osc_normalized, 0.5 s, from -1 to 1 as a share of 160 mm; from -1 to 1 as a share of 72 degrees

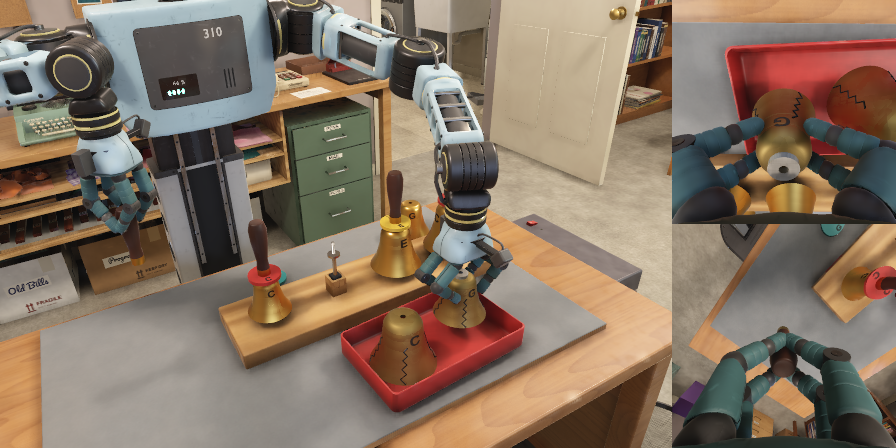R 355 -197 249, 0 0 -100, 73 69 0, 0, tips 20 -3 129, 19 6 130, -19 4 130, -19 -5 130. L 595 239 84, 0 0 -100, 0 -100 0, 33, tips 19 24 110, 19 -25 111, -19 -25 111, -19 25 111. Base. Camera 1104 -212 599, -79 37 -49, 46 88 -6

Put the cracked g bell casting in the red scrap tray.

[0.000, 0.000, 0.000, 0.000, 0.000, 0.000, 0.99, 0.000, 0.000, 0.000, 0.000, 0.000, 0.000, 0.000, 0.000, 0.000, 0.000, 0.000, 0.000, 0.006, 0.001, -0.169, 0.000, 0.000, 0.000, 0.66, 0.000, 0.000, 0.000, 0.000, 0.000, 0.000, 0.000, 0.000, 0.000, 0.000, 0.000, 0.000, 0.000, 0.000, 0.000]
